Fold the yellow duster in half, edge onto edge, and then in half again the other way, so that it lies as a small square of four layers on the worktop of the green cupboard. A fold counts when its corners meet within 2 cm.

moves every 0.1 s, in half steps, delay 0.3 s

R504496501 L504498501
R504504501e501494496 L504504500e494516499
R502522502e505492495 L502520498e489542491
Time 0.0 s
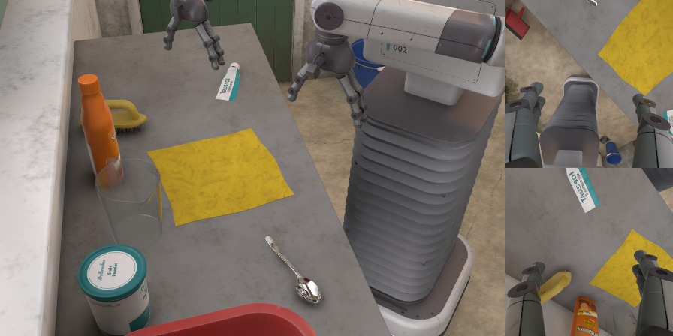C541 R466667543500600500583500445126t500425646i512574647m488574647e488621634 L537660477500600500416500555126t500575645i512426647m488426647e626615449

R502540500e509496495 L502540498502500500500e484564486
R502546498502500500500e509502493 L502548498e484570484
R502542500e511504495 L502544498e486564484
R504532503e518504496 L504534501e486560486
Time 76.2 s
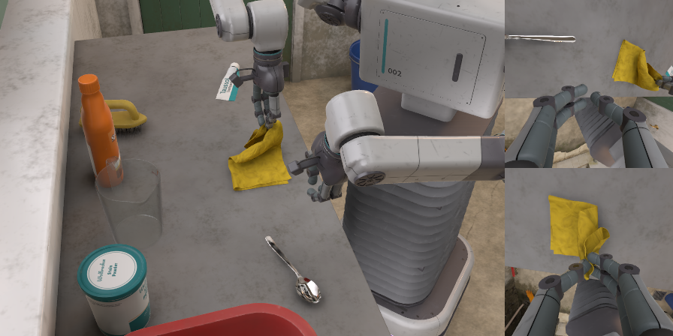C541 R508686504501600497466503594000t500495647i512506647m488508648e480617596 L530681443484591539466458584004t500511646i512490647m488490646e629652437

R494506545500532500500
R493510541502528500500
R494512535502522500500
R497508521500512502500
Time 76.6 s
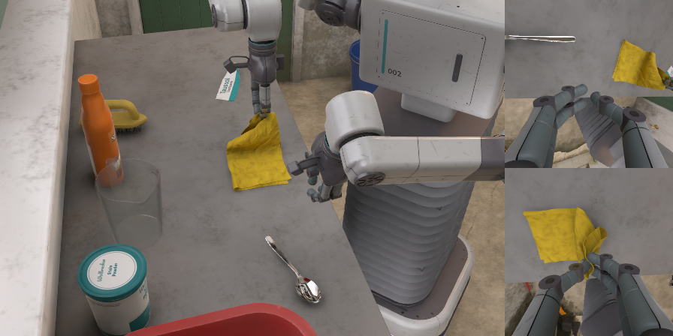C541 R506687514500600496490504599000t500495647i512506647m488508648e479623606 L530681443484591539466458584004t500511646i512490647m488490646e629652437

R501500510500504502500
hold
hold
hold
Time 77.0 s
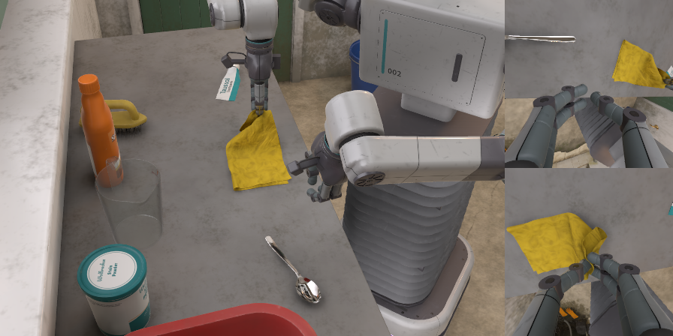C541 R505689518500600497501503600000t500495647i512506647m488508648e479627611 L530681443484591539466458584004t500511646i512490647m488490646e629652437

R504494485500496500500
R506492471500492500500
R507492463500490500500
R509494463500490500500
R510498465500490500500
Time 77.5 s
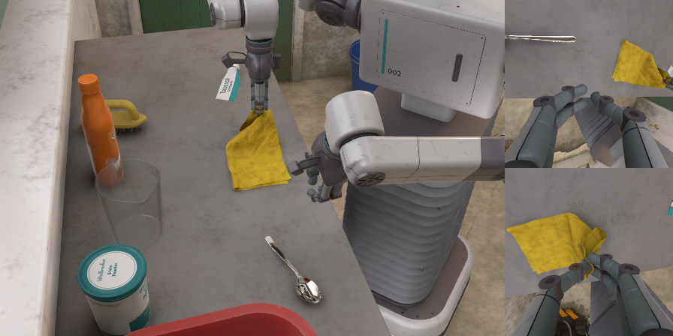C541 R505689517500600497499503600000t500495647i512506647m488508648e479624608 L530681443484591539466458584004t500511646i512490647m488490646e629652437

R510502465500488500500e498484454
R510504467498488500500
R510508467498490500500
R510512467500490500500
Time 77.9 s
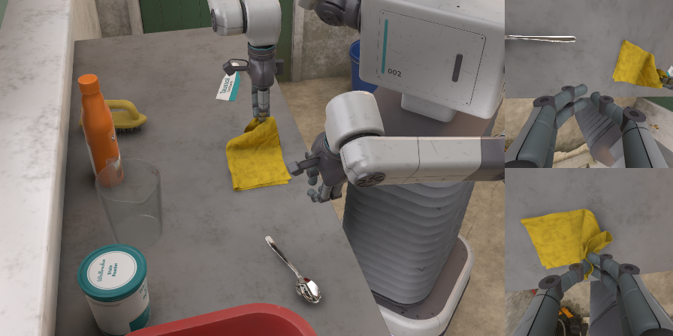C541 R506688508500600498491502600000t500495647i512506647m488508648e480618599 L530681443484591539466458584004t500511646i512490647m488490646e629652437

R510516468500490500500
R510518470500492500500
R511520472498494500500
R513520472498494500500
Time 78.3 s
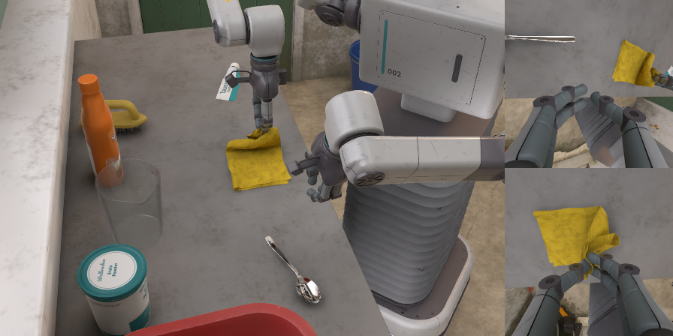C541 R508691501500600498483502598000t500495647i512506647m488508648e480616590 L530681443484591539466458584004t500511646i512490647m488490646e629652437

R513520472
R513518472500496500500
R513516476500496500500
R508508487
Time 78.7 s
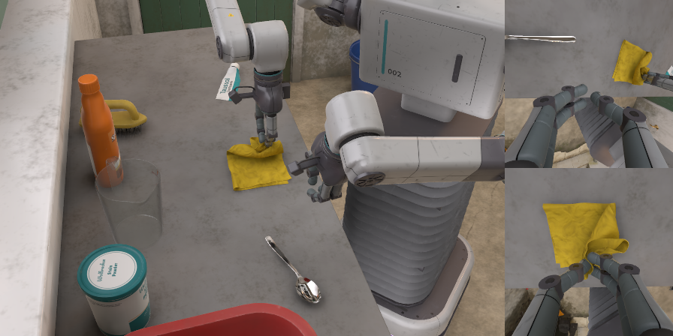C541 R509695495501600497479503598000t500495647i512506647m488508648e480615584 L530681443484591539466458584004t500511646i512490647m488490646e629652437

hold
hold
hold
hold
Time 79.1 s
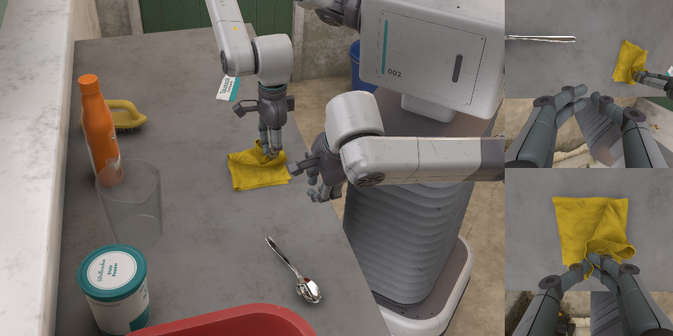C541 R511699490501600498476502597000t500495647i512506647m488508648e481614578 L530681443484591539466458584004t500511646i512490647m488490646e629652437

hold
R500486514
R494474531500502500500
R491468541500506500500
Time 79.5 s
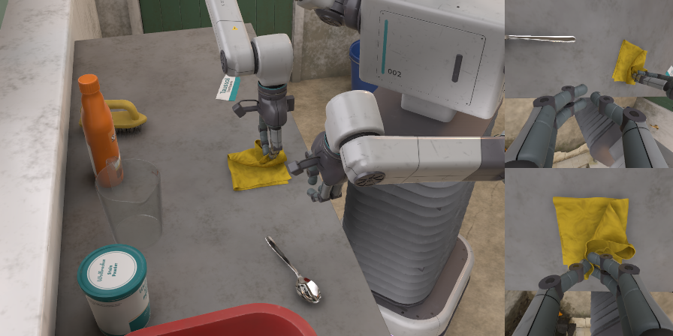C541 R511699490501600497476503597000t500495647i512506647m488508648e481614578 L530681443484591539466458584004t500511646i512490647m488490646e629652437

R492468545500506500500
R492468545500508502500
R490470546500508502500e494518547
R490474548500510500500
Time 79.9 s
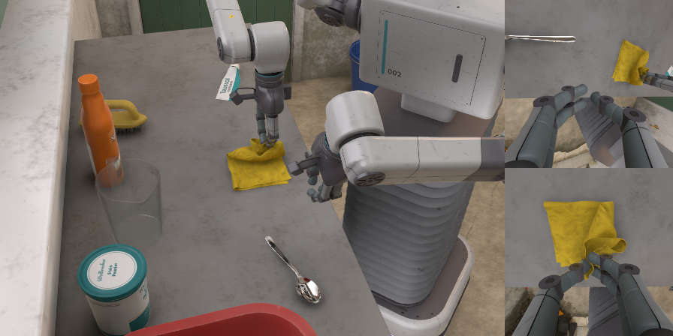C541 R509694498501600497479503598000t500495647i512506647m488508648e480615588 L530681443484591539466458584004t500511646i512490647m488490646e629652437

R490478552502512500500
R491490556502512500500
R493500553500512500500
R496508547500512500500
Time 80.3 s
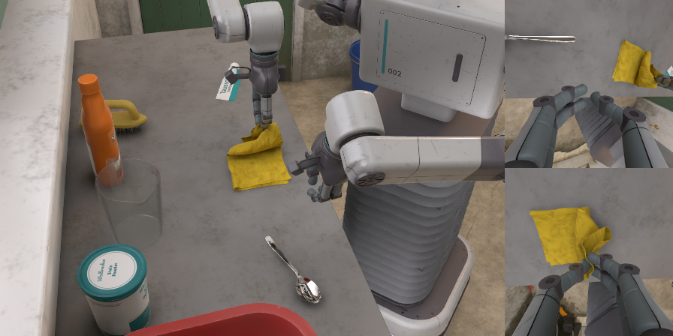C541 R506689509500600497487503599000t500495647i512506647m488508648e479620600 L530681443484591539466458584004t500511646i512490647m488490646e629652437

R497510537502510502500
R501512512502502502500
R504514487500496500500
R507516473500494500500
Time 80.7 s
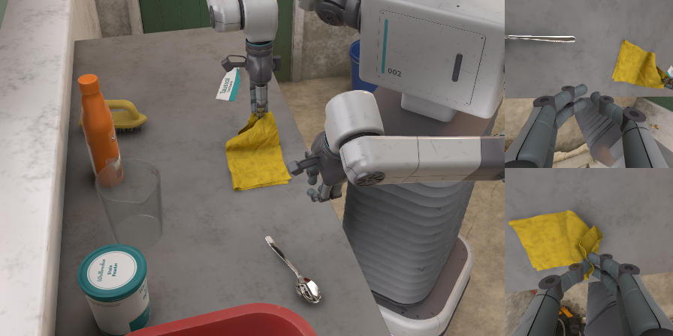C541 R504690518500600497495503600000t500495647i512506647m488508648e479627611 L530681443484591539466458584004t500511646i512490647m488490646e629652437

R506514469500494500500
R508512469500492500500
R508512469500492500500
R508510469500494500500
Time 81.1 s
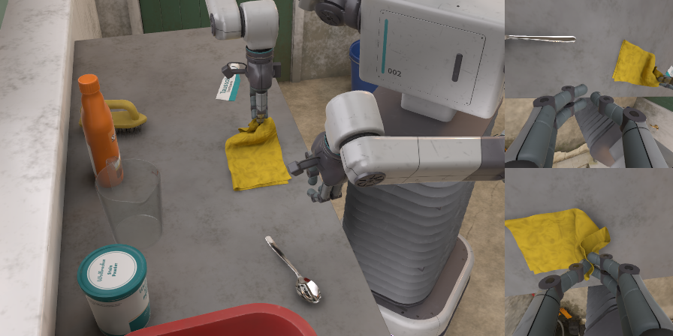C541 R505694514500600497492503600000t500495647i512506647m488508648e479624605 L530681442484591539466458584004t500511646i512490647m488490646e629652437

R510508468498494500500
R512506468498492500500
R512508468500492500500
R512508468500492500500
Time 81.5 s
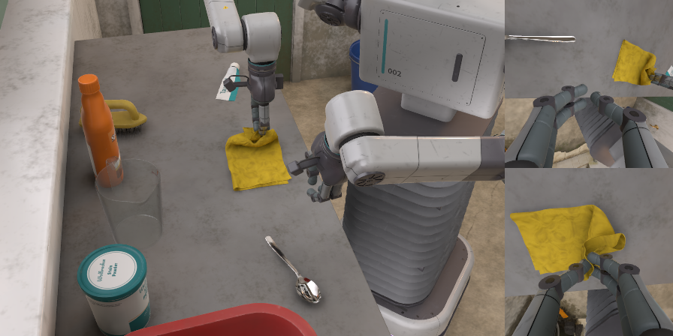C541 R506697508500600498487502599000t500495647i512506647m488508648e479620599 L530681443484591539466458584004t500511646i512490647m488490646e629652437

R512508468498494500500
R510506470498494500500
R511506474500494500500e499500462
R508502483
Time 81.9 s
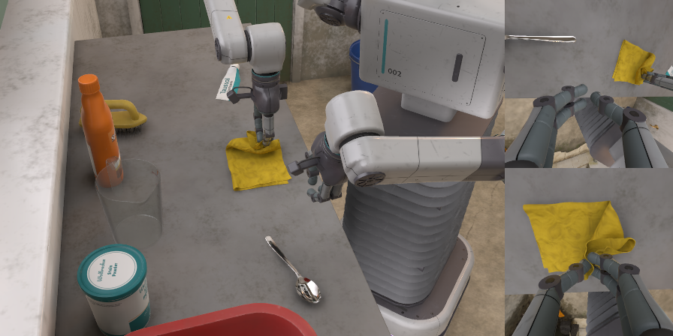C541 R509699500501600497481503598000t500495647i512506647m488508648e480617588 L530681443484591539466458584004t500511646i512490647m488490646e629652437

hold
hold
hold
hold
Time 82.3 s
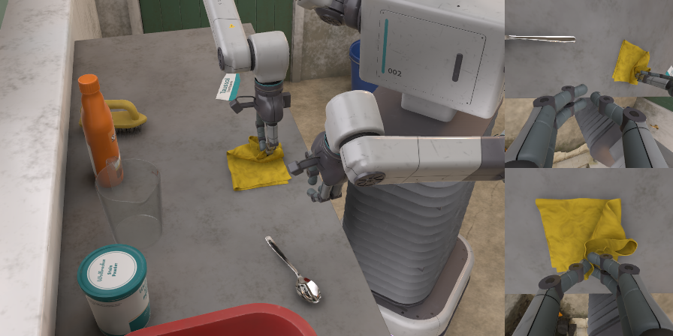C541 R510701496501600498478502598000t500495647i512506647m488508648e480616583 L530681443484591539466458584004t500511646i512490647m488490646e629652437

hold
R505498495508500503500 L522498495
R507498489517500504500 L539498489
R508498485521500505500 L554498483
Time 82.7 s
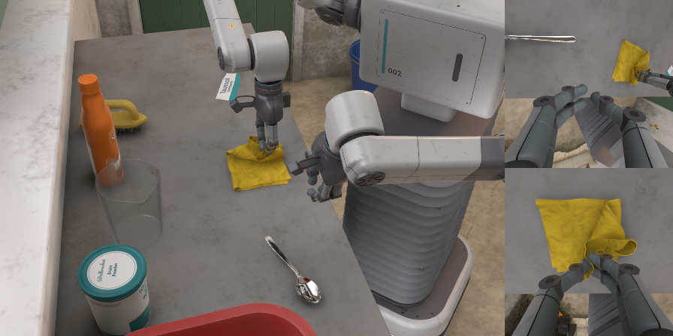C541 R510700496501600497478503598000t500495647i512506647m488508648e480616584 L530681443484591539466458584004t500511646i512490647m488490646e629652437

R508498485521500505500 L560498482
R508498485521500505500e512502434 L561496484
R506500487523500505500e506518435 L559494485
R506502487523500505500e504528435 L551496486
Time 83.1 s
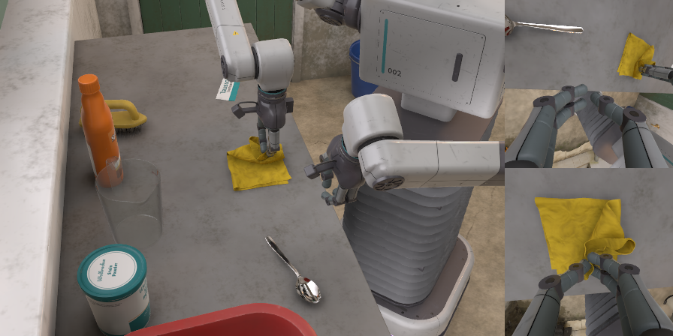C541 R510701493497599511478489597000t500495647i512506647m488508648e483613572 L540682440484591539466458584004t500511646i512490647m488490646e639653434

R506502487523500505500e508524436 L543498489
R506500487521500505500e511522440 L526498495
R507500489519500504500e503538447
R503500494510500503500e498536466
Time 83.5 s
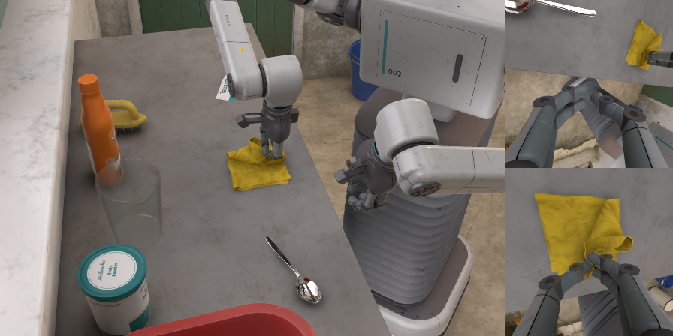C541 R511701491494596528479472594000t500495647i512506647m488508648e484617559 L551681436484591539466458584004t500511646i512490647m488490646e649655431

R500500500504500501500
hold
hold
hold
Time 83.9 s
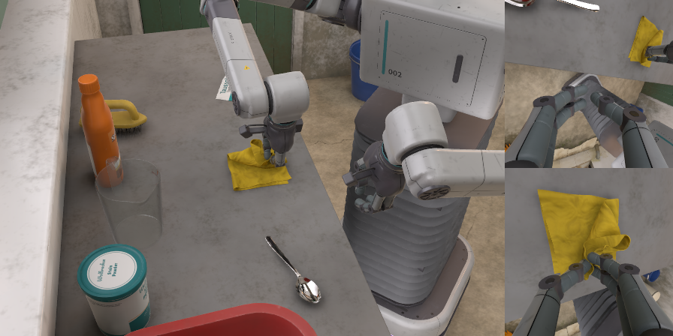C541 R512702489492593536480463591000t500495647i512506647m488508648e484622553 L552681436484591539466458584004t500511646i512490647m488490646e650655431

hold
R498498502
R498498502 L498496502
hold
hold
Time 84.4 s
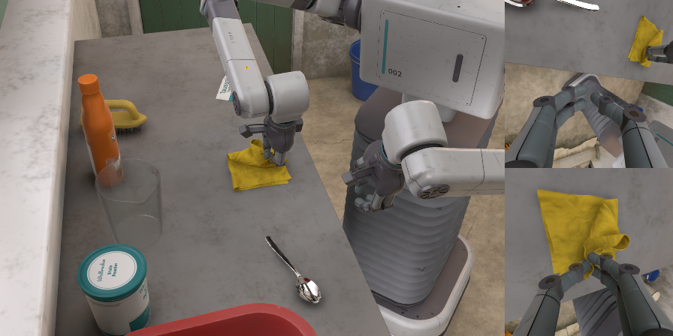C541 R512702489492593537480463590000t500495647i512506647m488508648e485622553 L552681436484591539466458584004t500511646i512490647m488490646e650655431

hold
R502500498494500499500t500503498i500499499m500496498
R501502494488500498500t500493499i500507499m500505498
R501500494486500498500t500483499i500515499m500514498
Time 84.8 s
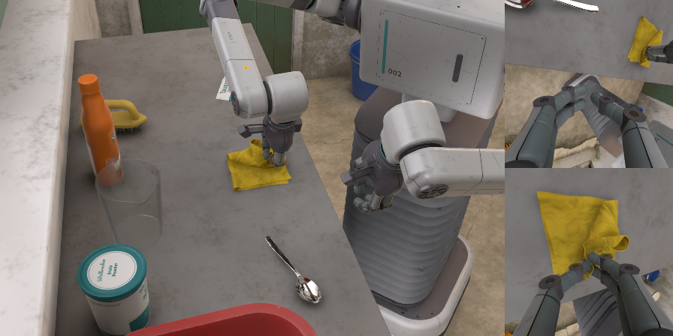C541 R512702489492593536480463591000t500495647i512506647m488508648e484622553 L551681436484591539466458584004t500511646i512490647m488490646e649655431

R501498496486500498500t500481499i500517500m500517499
R503498496485500496500m500513500
R503498494485500496500
R503496494486500498500i500503500
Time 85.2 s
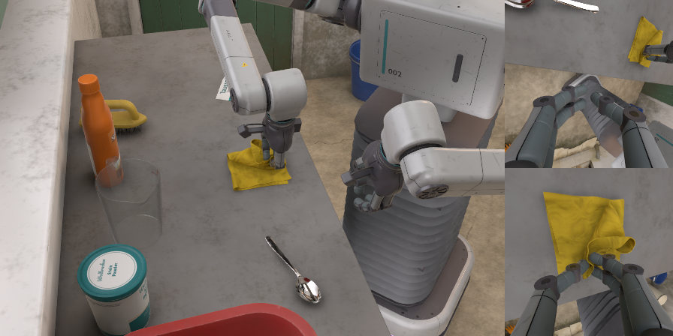C541 R512703487493595529479470593014t500484646i512515646m488515647e483622556 L551681436484591539466458584004t500511646i512490647m488490646e649655431

R503496494484500498500
R503496494485500496500
R503496496485500496500
R503496496486500498500
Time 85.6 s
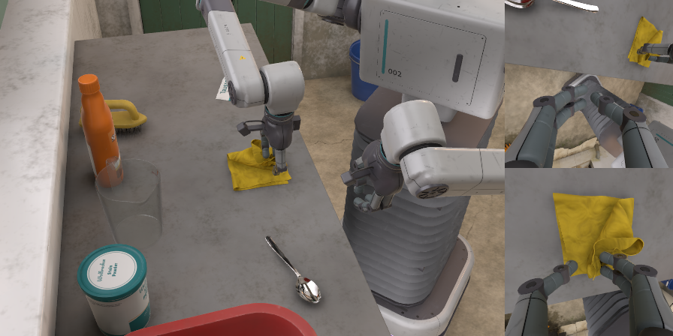C541 R512703486495598518479481596032t500475645i512524647m488524647e481622561 L551681436484591539466458584004t500511646i512490647m488490646e649655431

R501494496486500498500
R500484500e492512513
R501474506496500499500e495506511
R499470512496500499500
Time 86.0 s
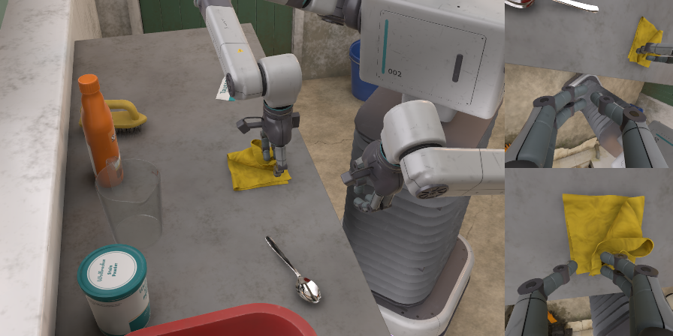C541 R513702484498600508478492597033t500475645i512525647m488525647e479623566 L551681436484591539466458584004t500511646i512490647m488490646e649655431

R498466516
R497468521496502500500
R495470521496502500500
R495470521496502499500 L502498502
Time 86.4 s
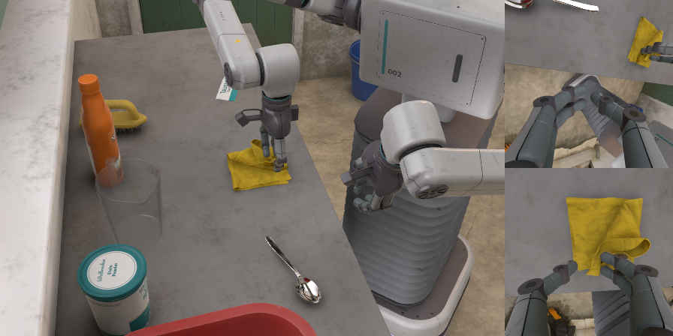C541 R512698485499600503478497598033t500475645i512525647m488525647e478623570 L551681436484591539466458584004t500511646i512490647m488490646e649655431

R496474517
R498482512
R501492506500500500500
hold
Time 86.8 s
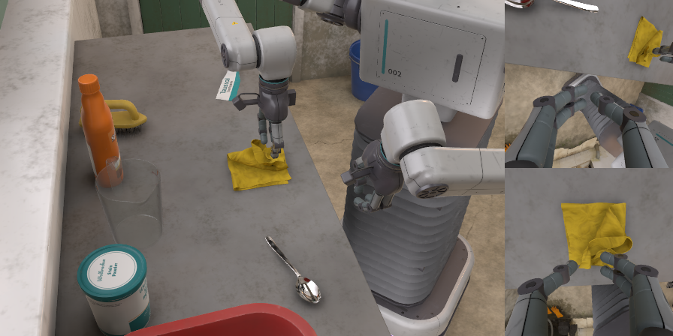C541 R511692489500600500480500598033t500475645i512525647m488525647e478622577 L551681436484591539466458584004t500511646i512490647m488490646e649655431

hold
R487496510500498500500t500497500i500503500m500503500 L481498512498502500500t500503500i500497500m500497501
R474494519500496500500t500491500i500509500m500509500 L461500523496504500500t500509500i500492500m500492501
R465496525500492498500t500486500i500514500m500514500 L446502533492506501500t500514500i500487500m500487500
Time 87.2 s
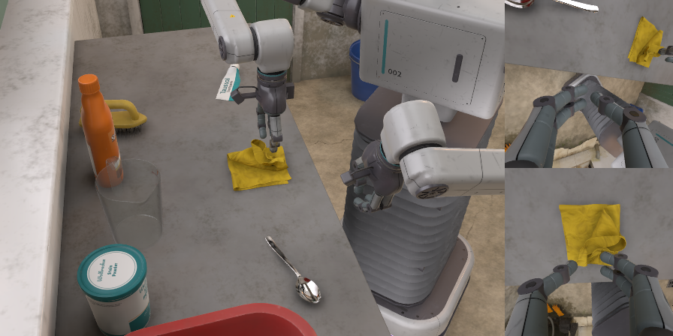C541 R510690490500600500480500598033t500475645i512525647m488525647e478622578 L551681436484591539466458584004t500511646i512490647m488490646e649655431

R463498525502486498500t500483500i500517500m500517500 L442502533490508501500t500517500i500483500m500483500
R463498523502484498500t500482500i500518500m500518500e492522519 L442504533486512502500t500518500i500482500m500482500
R464498521502482498500t500482500i500518500m500518500 L444506533484514504500t500518500i500481500m500481500
R465500523502480498500t500482500i500518500m500518500 L444508533482514504500
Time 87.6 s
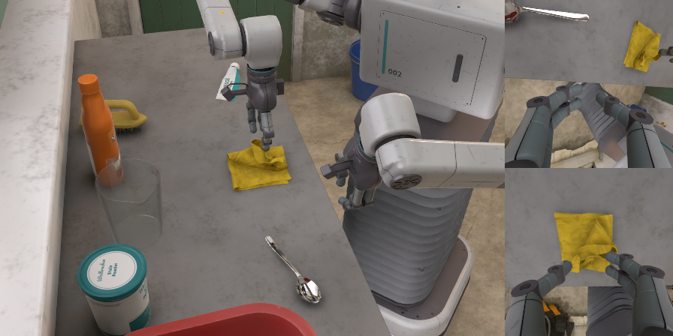C541 R504690494501600501474500596059t500461645i512537647m488537647e476624584 L541682442486592536470462587029t500524646i512478647m488478647e639653433

R465500523502478498500t500483500i500518499m500518499 L444508533481516506500
R464500521504476498500t500481500i500518500m500516500 L446510535479516507500
R466502518504476500500t500485500m500513500 L448514535479518507500
R468504518504476500500i500508500m500508500 L448514533479518509500
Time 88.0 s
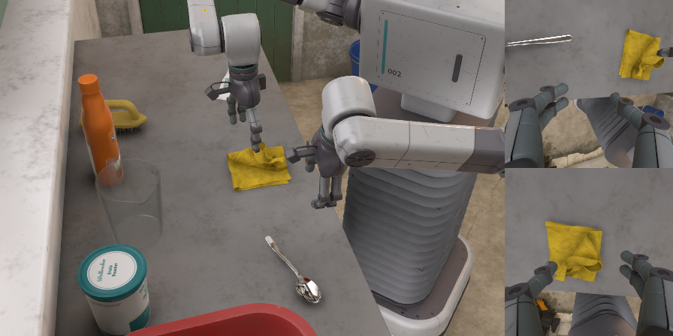C541 R495691499503600502460499592104t500439646i512560647m488560647e475628590 L528684448487596525481472594064t500541646i512460647m488460647e627650438

R468504518504476498500t500498500 L447514531479520511500
R468504518504476498500 L449516530479520511500
R468504518504476498500 L450518532481520510500
R468506518504476498500 L450520534481520512500
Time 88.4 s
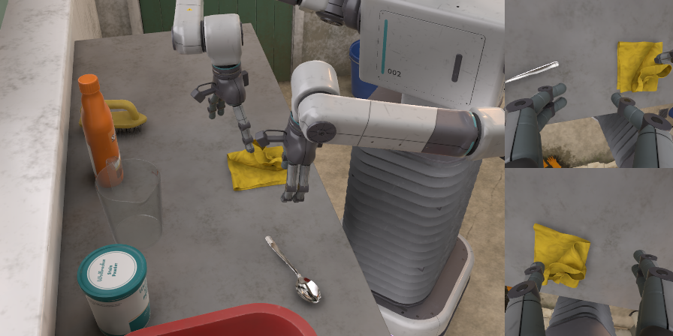C541 R487692503504600506444498583126t500424646i512574647m488574647e475630593 L515688455484598512496487599066t500542646i512459647m488459647e617648444

R470508518504476500500e496514502 L450522532481520512500
R472512516504476500500 L452526532483520512500
R473514513502476500500 L454530532487516512500
R477520513502480500500 L461530527491512509500
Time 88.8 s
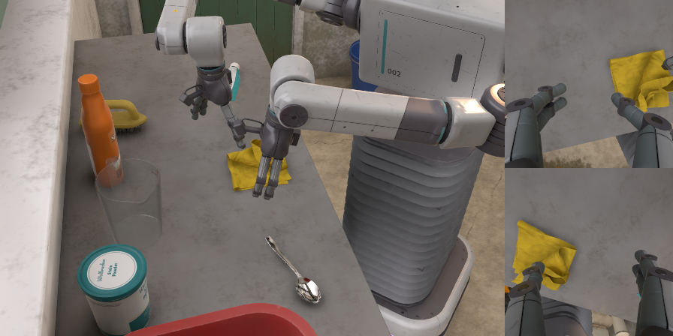C541 R481694506505599509431497573126t500425646i512574647m488574647e474632595 L505692460478598503510500600066t500542646i512459647m488459647e611648448

R483522510502486500500 L470524522495508507500
R493514505502492500500 L483514512
R500502502 L499502504498500502500
hold
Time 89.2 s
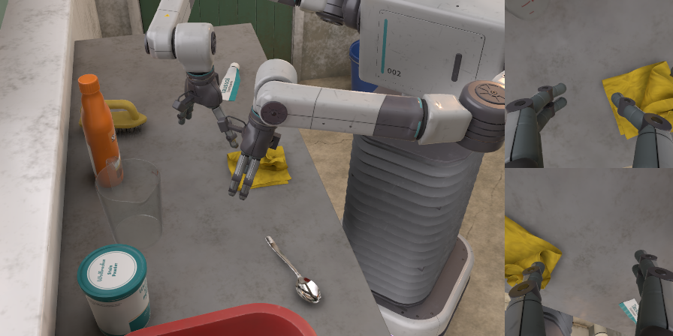C541 R474699509504599512420496560126t500425646i512574647m488574647e474635596 L494700467472596497521509597066t500542646i512459647m488459647e604650455

hold
hold
hold
hold
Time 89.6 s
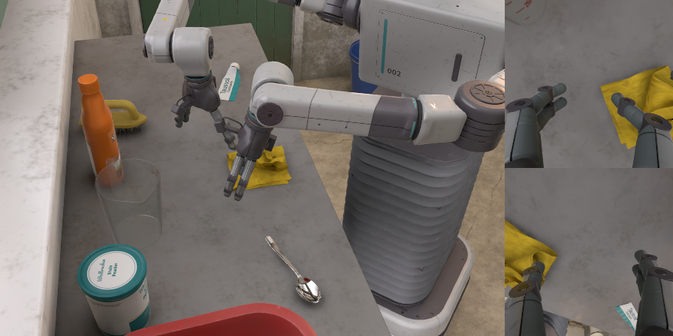C541 R474699509504599512419496559126t500425646i512574647m488574647e474635596 L493701467471596496521510597066t500542646i512459647m488459647e604650455

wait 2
R504508500 L504504500
R504518500 L504512500
R504524500 L504518501
R504522498 L504518501
R504518500 L504518501
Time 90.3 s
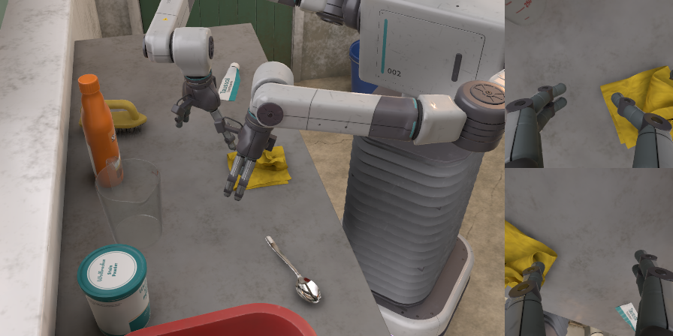C541 R474701509504599512419496559126t500425646i512574647m488574647e474635596 L493702467471596496521510597066t500542646i512459647m488459647e604651455

R502512500 L504516500500500500500
L504512500
L504508501
R504496501 L504504501
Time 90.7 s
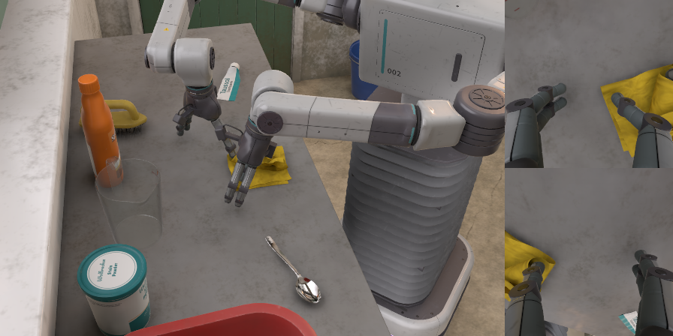C541 R474706509504599512419496559126t500425646i512574647m488574647e473636595 L493706467471596496521510597066t500542646i512459647m488459647e604653454

hold
Lt500501500
hold
hold
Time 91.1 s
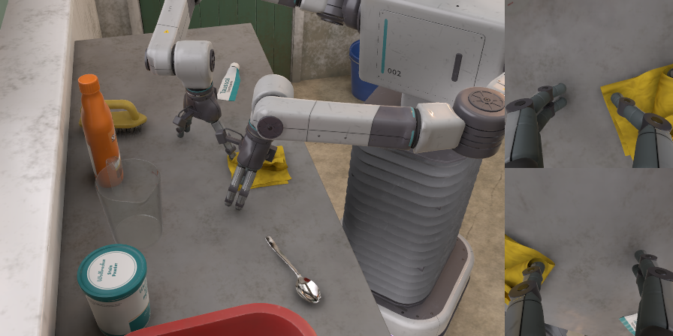C541 R474707509504599512419496559126t500425646i512574647m488574647e473636595 L494708467471596497521510597065t500541646i512459647m488459647e604654454

hold
Lt500501500
R504496500
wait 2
Lt500502500
hold
Lt500502501
hold
R502498502
R500498504
R501498508
R499496510
R499496510
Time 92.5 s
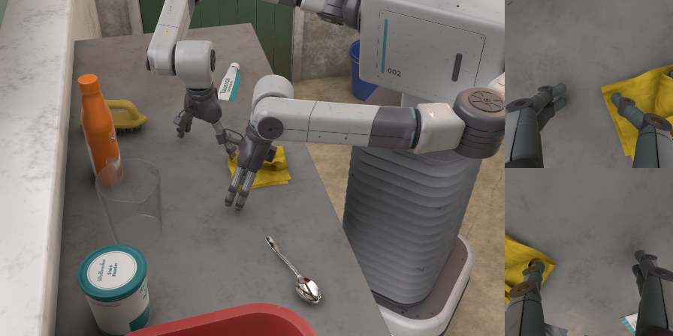C541 R474707509504599512419496559126t500425646i512574647m488574647e473636595 L494708467471596497521510597065t500542646i512459647m488459647e604654454

R499496510
R499496512
R499498510 Lt500502500
R499498508
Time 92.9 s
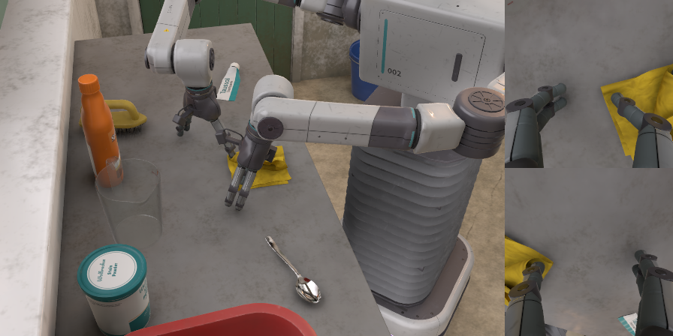C541 R474707510504599512419496559126t500425646i512574647m488574647e473637597 L494708467471596497521510597065t500542646i512459647m488459647e604654454

R501496506
hold
hold
hold
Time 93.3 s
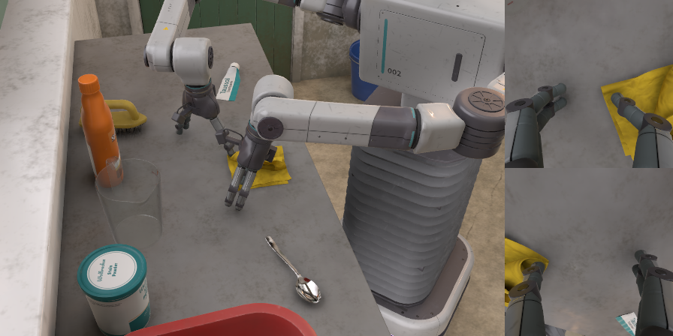C541 R473707512504599512419496559126t500425646i512574647m488574647e474637599 L494708467471596497521510597066t500542645i512459647m488459647e604654454

L507484505496500500500
R502498502 L507464511494500501500
L509446521490500503500
L512444531489502505500t500499500
L517454540489502505500
